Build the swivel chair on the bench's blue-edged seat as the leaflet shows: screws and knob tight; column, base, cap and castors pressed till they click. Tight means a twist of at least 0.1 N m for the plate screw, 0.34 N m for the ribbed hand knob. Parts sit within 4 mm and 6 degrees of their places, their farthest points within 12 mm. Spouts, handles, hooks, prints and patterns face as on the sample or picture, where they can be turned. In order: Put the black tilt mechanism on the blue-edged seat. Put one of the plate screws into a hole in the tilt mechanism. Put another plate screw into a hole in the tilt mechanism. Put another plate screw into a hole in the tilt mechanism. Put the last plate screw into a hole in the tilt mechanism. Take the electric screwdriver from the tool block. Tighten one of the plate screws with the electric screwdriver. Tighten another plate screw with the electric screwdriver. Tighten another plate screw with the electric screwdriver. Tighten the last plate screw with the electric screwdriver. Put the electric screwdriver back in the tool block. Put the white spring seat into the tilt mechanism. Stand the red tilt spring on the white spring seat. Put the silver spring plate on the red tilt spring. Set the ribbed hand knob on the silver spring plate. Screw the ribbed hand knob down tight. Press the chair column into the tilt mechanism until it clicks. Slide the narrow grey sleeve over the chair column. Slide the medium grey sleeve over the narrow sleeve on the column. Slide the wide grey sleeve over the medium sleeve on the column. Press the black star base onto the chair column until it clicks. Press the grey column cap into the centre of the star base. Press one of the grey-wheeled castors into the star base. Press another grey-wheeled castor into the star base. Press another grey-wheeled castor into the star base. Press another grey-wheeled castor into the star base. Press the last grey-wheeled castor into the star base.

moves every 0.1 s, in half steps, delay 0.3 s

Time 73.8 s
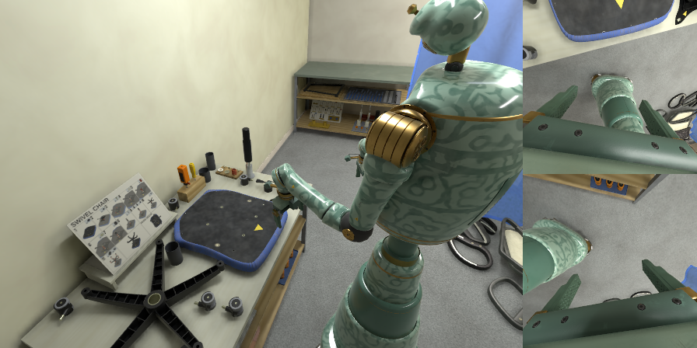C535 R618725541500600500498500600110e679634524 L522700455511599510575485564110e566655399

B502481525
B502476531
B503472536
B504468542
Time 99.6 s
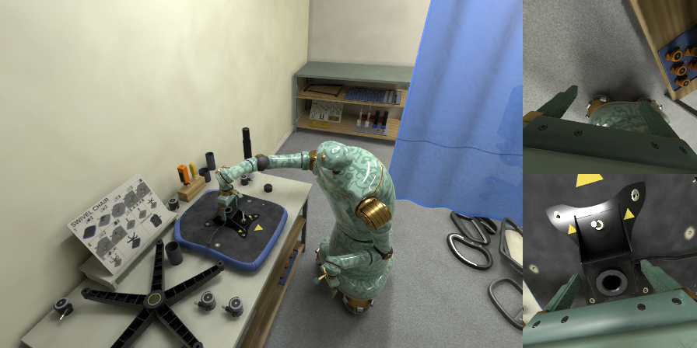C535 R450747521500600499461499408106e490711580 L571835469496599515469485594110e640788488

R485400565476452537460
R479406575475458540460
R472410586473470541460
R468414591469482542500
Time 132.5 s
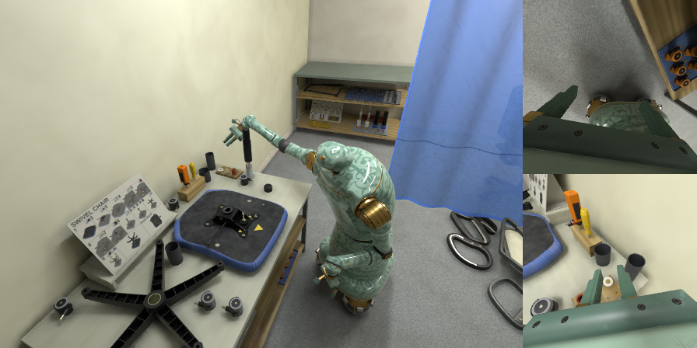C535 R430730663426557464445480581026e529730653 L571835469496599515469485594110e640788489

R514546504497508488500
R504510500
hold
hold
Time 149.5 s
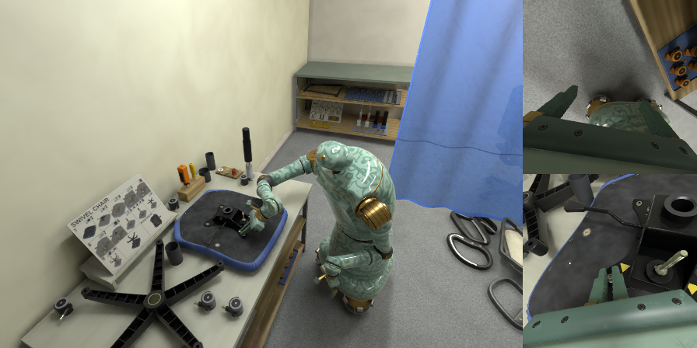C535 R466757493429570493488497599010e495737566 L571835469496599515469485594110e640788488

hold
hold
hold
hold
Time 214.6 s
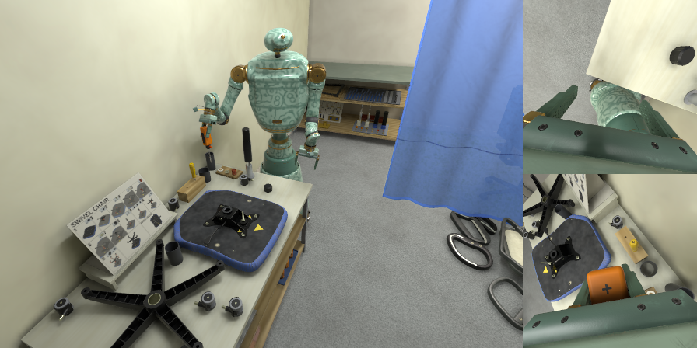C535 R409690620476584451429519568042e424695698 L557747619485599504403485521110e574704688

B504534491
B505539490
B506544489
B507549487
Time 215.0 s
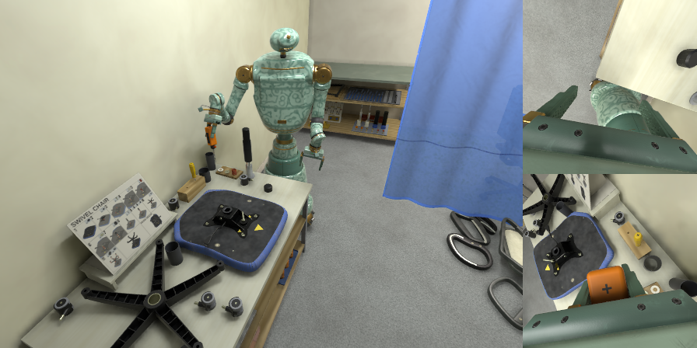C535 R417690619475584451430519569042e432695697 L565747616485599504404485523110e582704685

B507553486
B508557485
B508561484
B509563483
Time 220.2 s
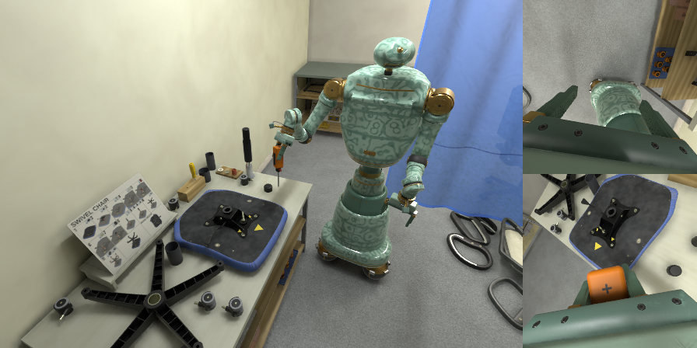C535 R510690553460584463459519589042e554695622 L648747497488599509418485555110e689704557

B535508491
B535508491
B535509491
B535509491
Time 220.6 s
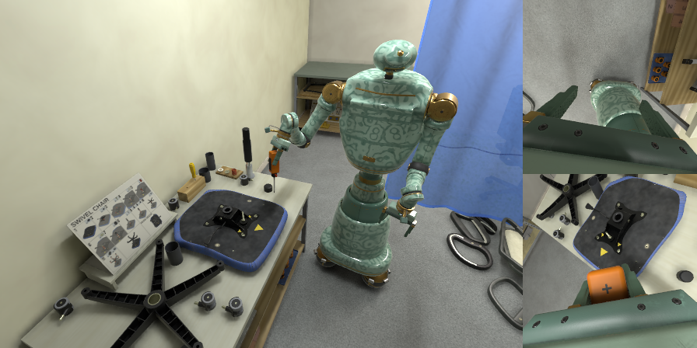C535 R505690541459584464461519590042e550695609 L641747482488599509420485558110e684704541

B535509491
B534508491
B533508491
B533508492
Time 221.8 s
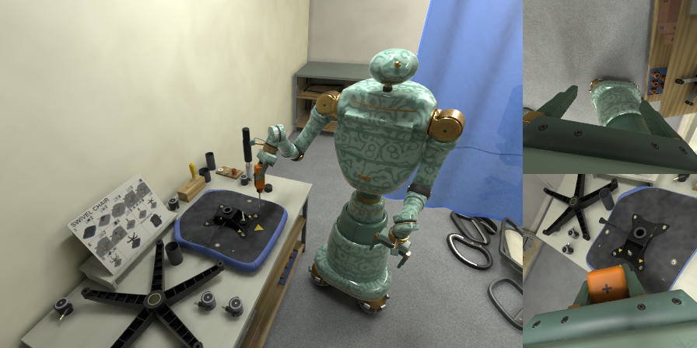C535 R487690511456584468468519593042e538695575 L619747442489599510424485563110e666704497

B522506495
B520505495
B518504495
B517504495
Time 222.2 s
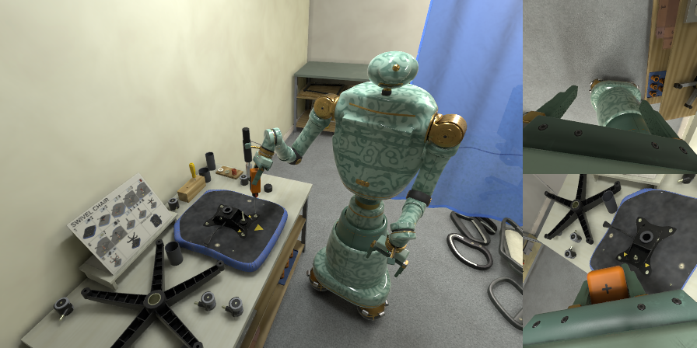C535 R483690504455584468470519593042e534695567 L613747433489599510425485565110e661704486

B515504496
B513503497
B511503497
B510502498
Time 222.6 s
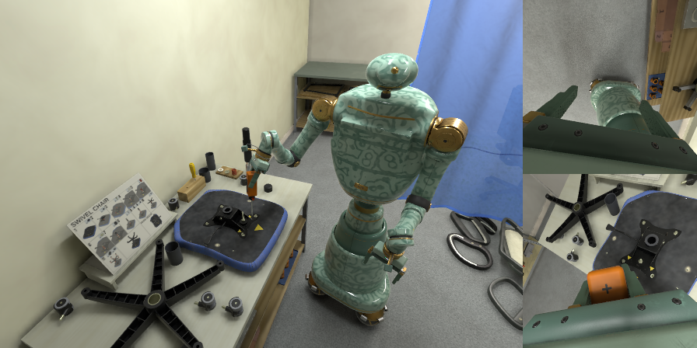C535 R479690499455584469471519594042e531695561 L608747426489599510426485566110e657704478

B508502498
B506501499
B503501499
hold
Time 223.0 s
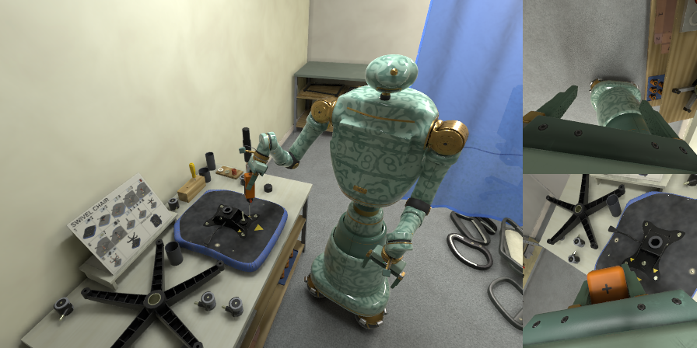C535 R477690496455584469472519594042e530695557 L605747421489599511427485566110e654704473

hold
hold
hold
R507528535508466502500
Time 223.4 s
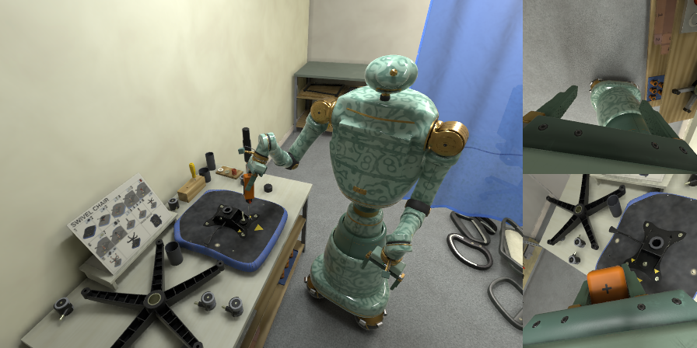C535 R477690495455584470472519594042e529695556 L605747420489599511427485567110e654704471

R512558572516434504500e540498608
R512568592519420505500e556496611
R514568591522420506500e554492589
R514570591523420507500e548486574
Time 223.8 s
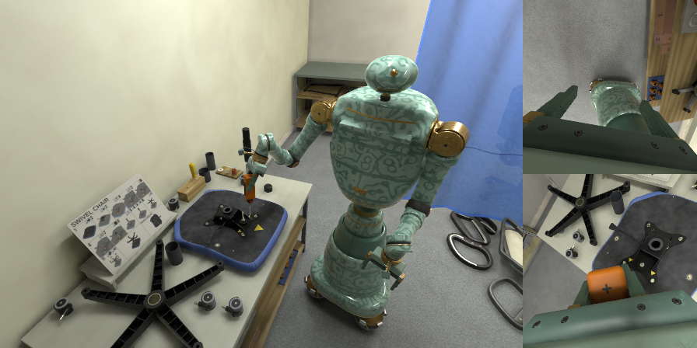C535 R478695500459585466457515589042e530695560 L605748420489599511427485567110e654704471

R513566585520426507500e536486558
R509540555512452505500
R505512520505482501500
hold
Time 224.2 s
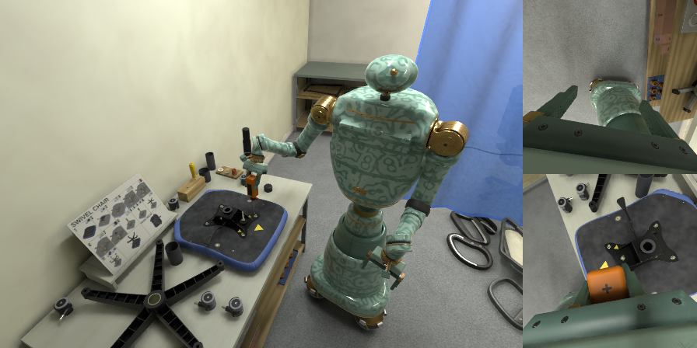C535 R480710519478589460414502551042e541693580 L605747420489599511427485567110e654704471

hold
R504510502
R507522505
R505524501
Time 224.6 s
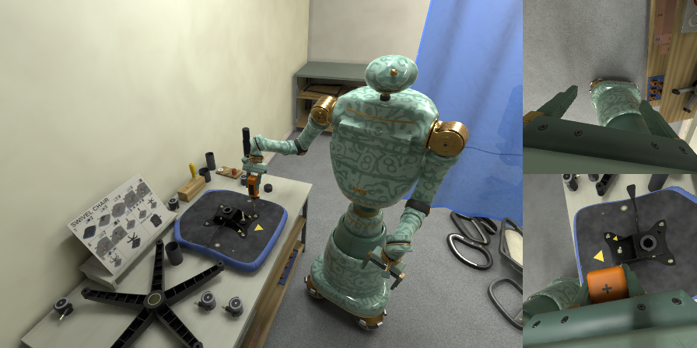C535 R481714524483590461408500538042e544692585 L605747420489599511427485567110e654704471

R501518497
hold
R500502500
hold
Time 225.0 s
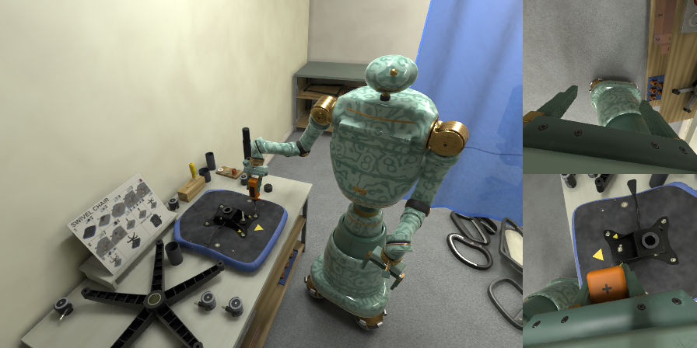C535 R482718524483590461408500538042e547693584 L605747420489599511427485567110e654704471

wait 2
R500500500
R500502500
R499504498
R498506497
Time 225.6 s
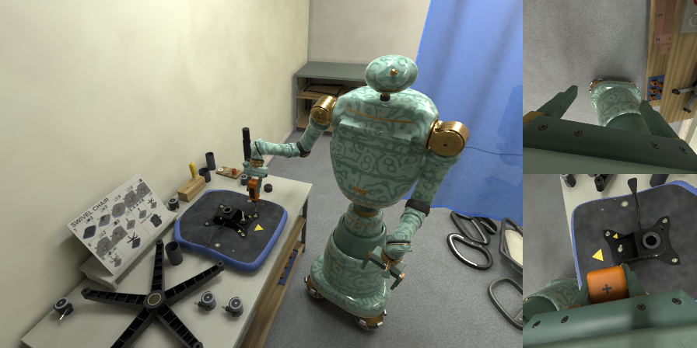C535 R482719524483590461408500539042e547694583 L605747420489599511427485567110e654704471

R498506497
hold
R499506498
hold
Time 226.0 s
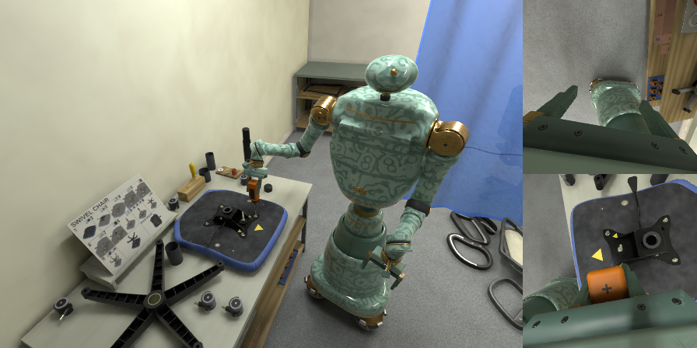C535 R481720524483591461408500539042e547694583 L605747420489599511427485567110e654704471

hold
hold
R499506498
R499508498
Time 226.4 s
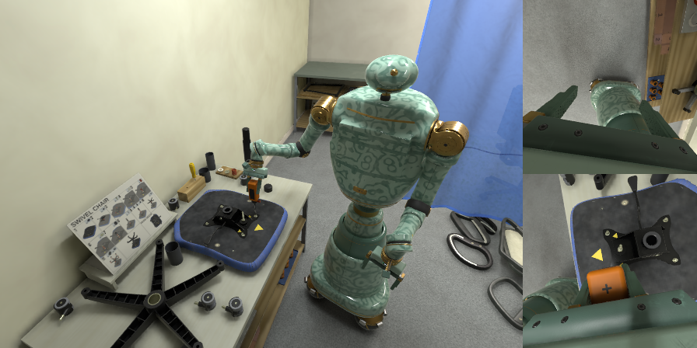C535 R481720524484591462408500538042e547694583 L605747420489599511427485567110e654704471

R499510498
hold
hold
R499512498498500501500
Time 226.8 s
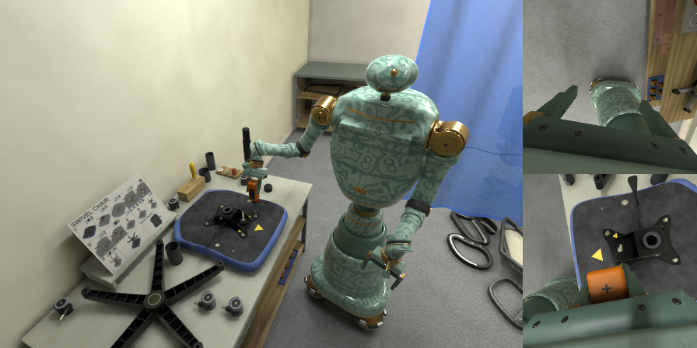C535 R481720524484591461408500538042e547694583 L605747420489599511427485567110e654704471

hold
R499510498
hold
hold
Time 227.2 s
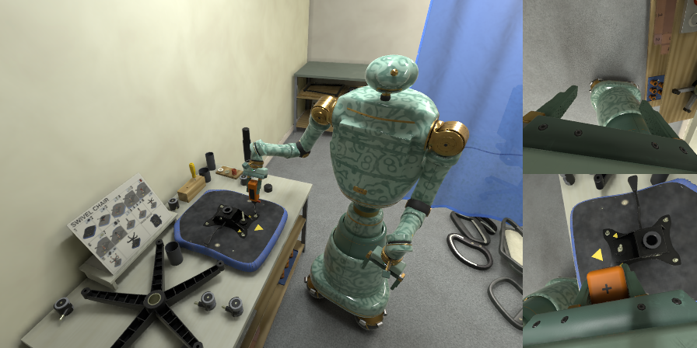C535 R481720524484591461408500538042e547694583 L605747420489599511427485567110e654704471

R499510498
hold
R499510498
hold
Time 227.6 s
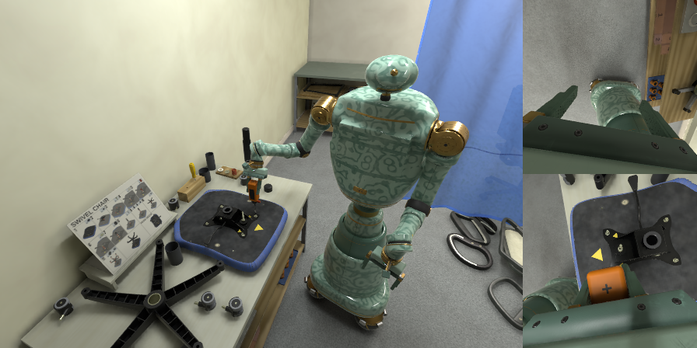C535 R481721524484591461408500538042e547694583 L605747420489599511427485567110e654704471

R499512498
hold
hold
hold
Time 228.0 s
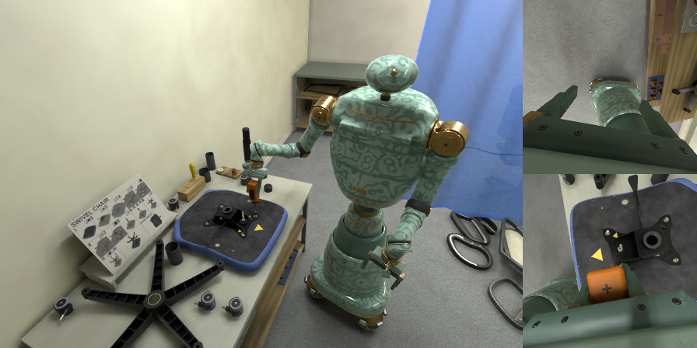C535 R481721524484591461408500538042e547694583 L605747420489599511427485567110e654704471

hold
hold
hold
R499510498
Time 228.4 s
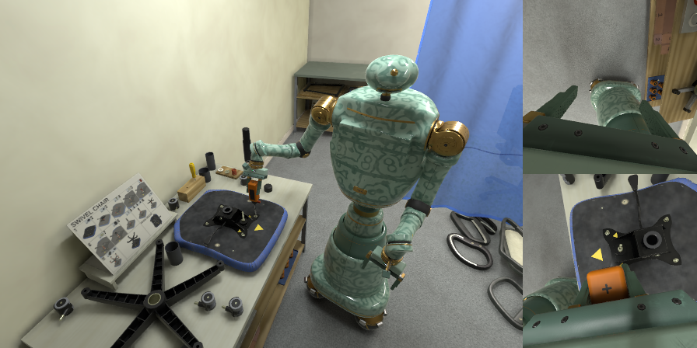C535 R481721524484591461408500538042e547694582 L605747420489599511427485567110e654704471

hold
R499510498
R498510497
hold
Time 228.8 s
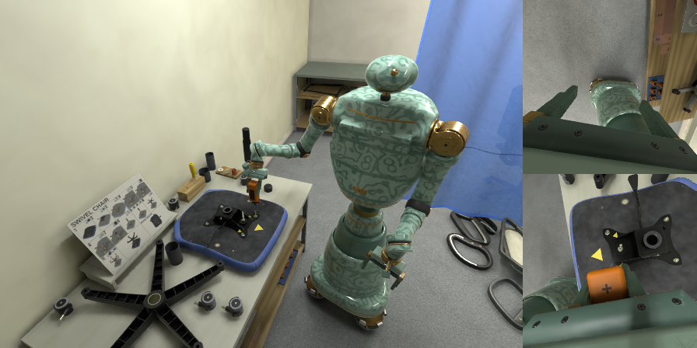C535 R481721524484591461408500538042e547694582 L605747420489599511427485567110e654704471

R499512498
hold
hold
R497510499498502501500
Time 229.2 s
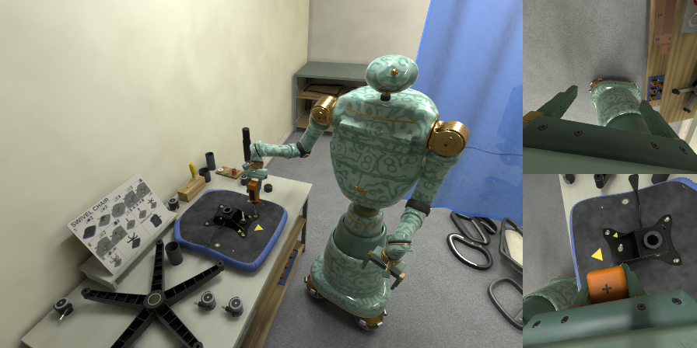C535 R481721524484591462407500538042e547694582 L605747420489599511427485567110e654704471

hold
hold
R499512498
hold
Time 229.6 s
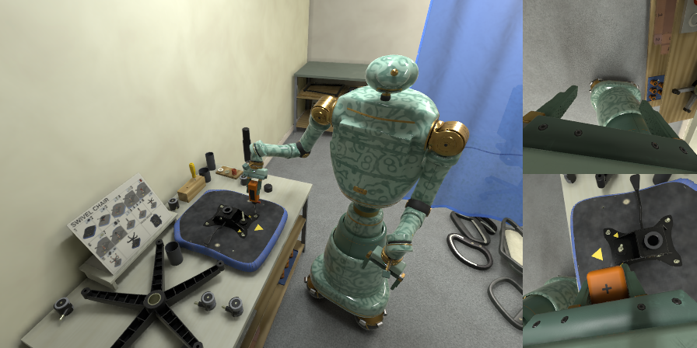C535 R481721524485591461407500536042e547694583 L605747420489599511427485567110e654704471

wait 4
R497510499
hold
hold
hold
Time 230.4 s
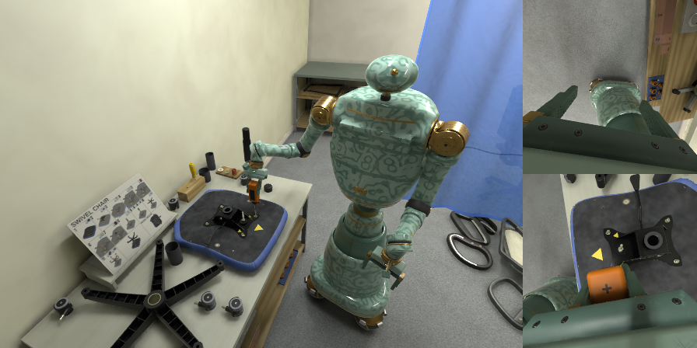C535 R481721524484591461407500537042e547694582 L605747420489599511427485567110e654704471

R499506498498500501500
R499502498498496501500
R499494498498496501500
R499486498
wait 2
R503496501
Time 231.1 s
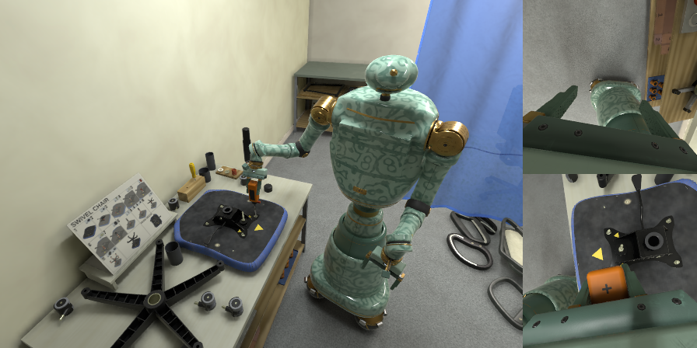C535 R481721524486591461406500535042e546694583 L605747420489599511427485567110e654704471

hold
R500494496
R493476465495502496500
R485458427491504493500e441494467
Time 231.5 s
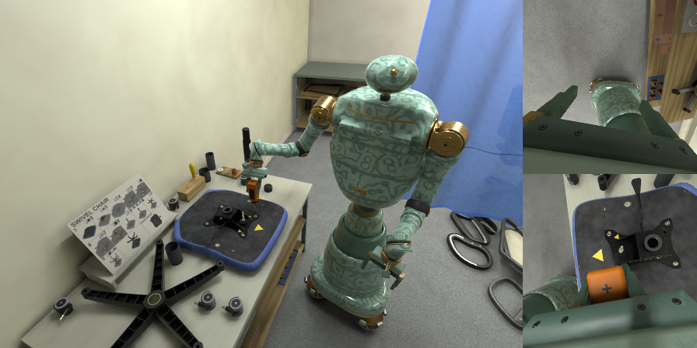C535 R481720523485590460406500535042e546693583 L605747420489599511427485567110e654704471

R475462399491506493500e431498441
R464480387495506496500e430500420
R445492391504502502500e429496407
R432498408510500508500e436490407
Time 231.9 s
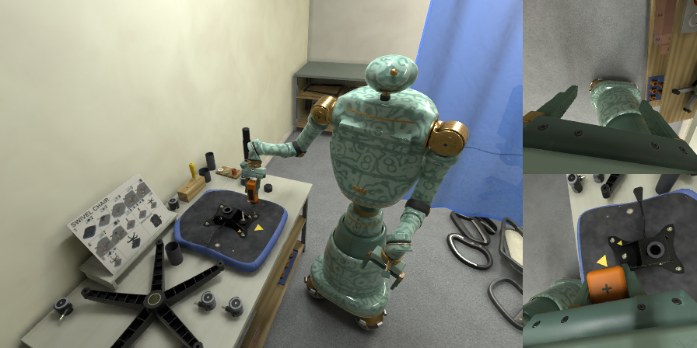C535 R480715516487590458407503536042e540692580 L605747420489599511427485567110e654704471

R453498447508500509500
R484496481
hold
hold
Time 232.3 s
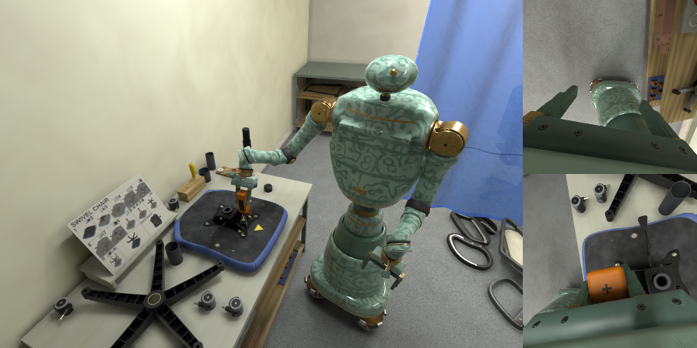C535 R469714493485590460408502538042e525691562 L605747420489599511427485567110e654704471

R500500500
hold
R482482506498506501500
R449452516494514501500
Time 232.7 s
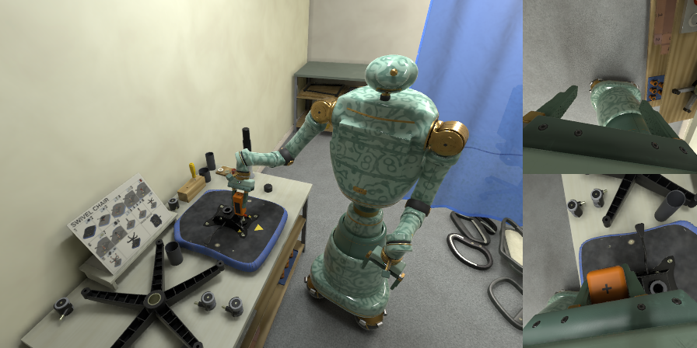C535 R467713491483591461408499538042e524691559 L605747420489599511427485567110e654704471

R419434524494520501500
R404438531495524503500e452464486
R400458535495526503500e459468482
R399482541497528502500
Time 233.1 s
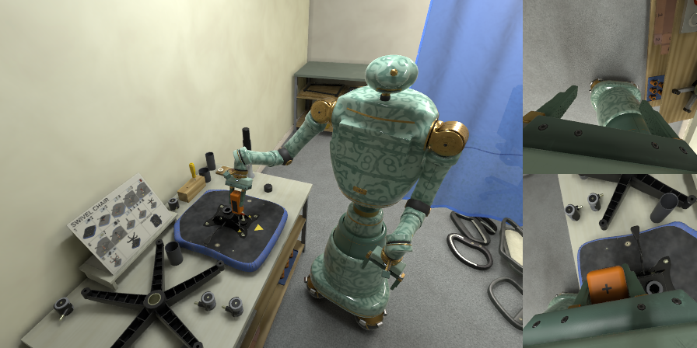C535 R462709492481590460409500542042e521689559 L605747420489599511427485567110e654704471

R400510547501530502500
R404532549503532498500
R412548552505532497500
R417558553507534496500
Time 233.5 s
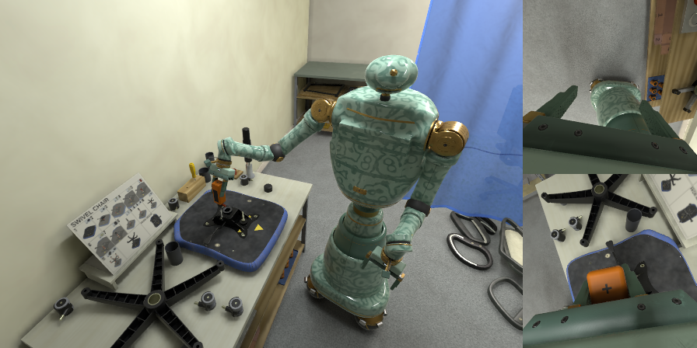C535 R441701499473588462419501558042e511681555 L605747420489599511427485567110e654704471

R440548544506526499500
R472522523503514501500
hold
hold
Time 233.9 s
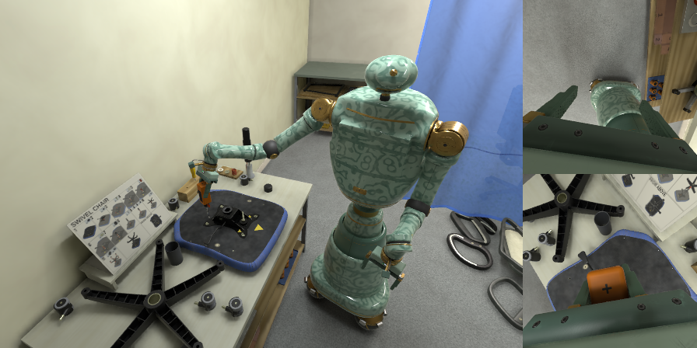C535 R421711509468590471434501575042e504674551 L605747420489599511427485567110e654704471

hold
R506512503
R510522506
R506524503
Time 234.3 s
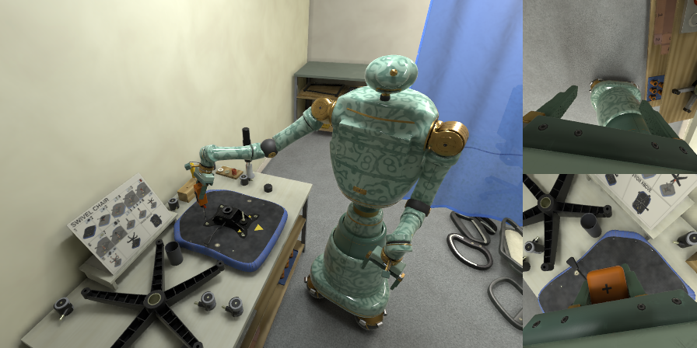C535 R417714512466591474439500579042e503673551 L605747420489599511427485567110e654704471

R500518500
R499508498
hold
hold
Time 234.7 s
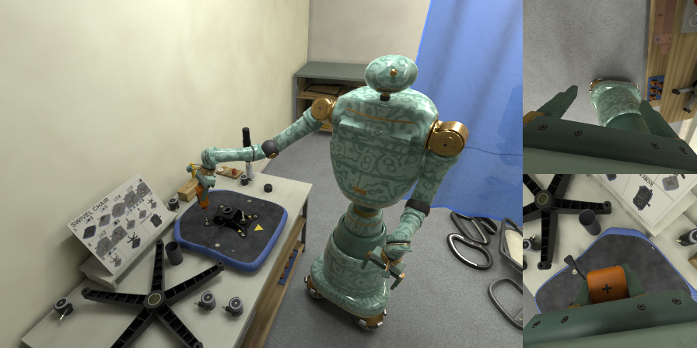C535 R418718512466591474439500579042e505674551 L605747420489599511427485567110e654704471

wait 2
R500500500
R496502500
R496504500
R496506500
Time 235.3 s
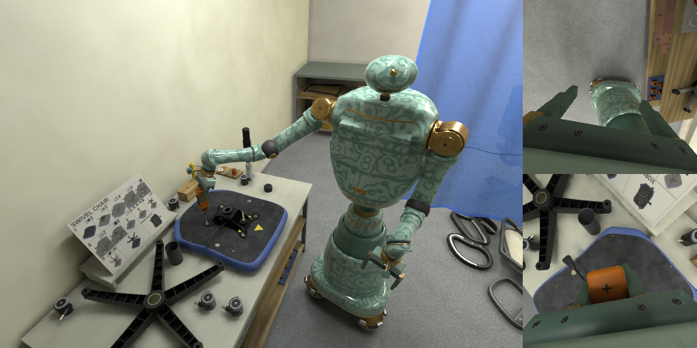C535 R418719512466591474439500579042e504674551 L605747420489599511427485567110e654704471

R497506499499500503500
hold
hold
hold
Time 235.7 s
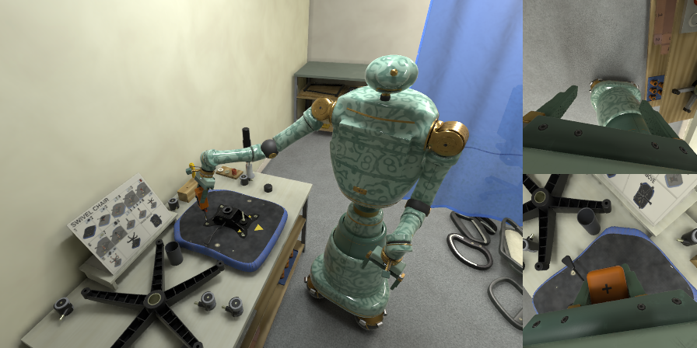C535 R417720512467591475439500579042e504673550 L605747420489599511427485567110e654704471

hold
R497508499
R497510499
R497512499
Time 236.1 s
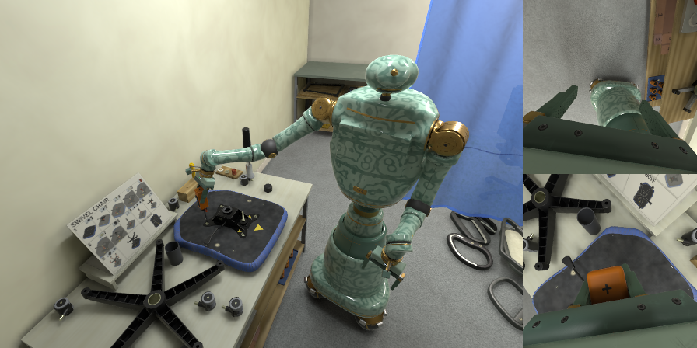C535 R417720512467591475439500579042e504673550 L605747420489599511427485567110e654704471

R499514498
hold
R497514499
hold
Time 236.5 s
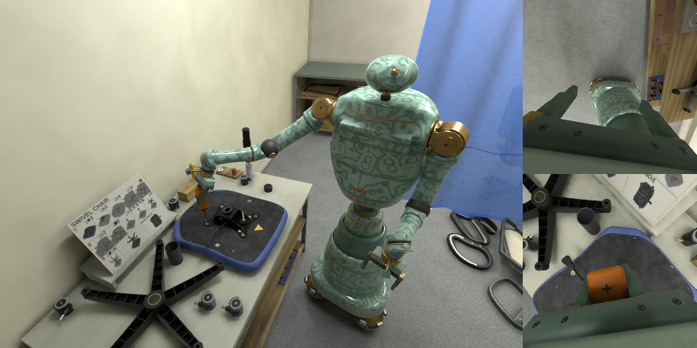C535 R417720512467591475439500579042e503673550 L605747420489599511427485567110e654704471

hold
R497516499
hold
hold
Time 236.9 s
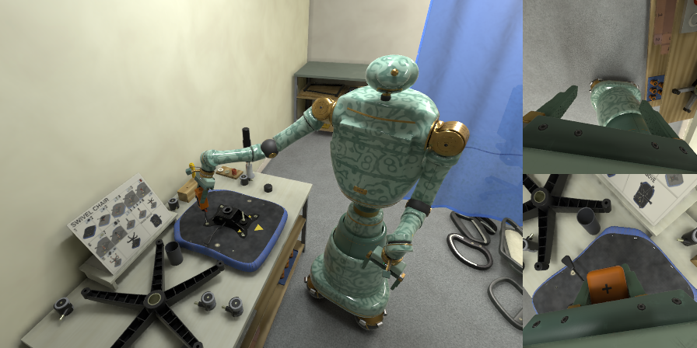C535 R417720512467591475439500579042e503673550 L605747420489599511427485567110e654704471

hold
hold
hold
R499516498
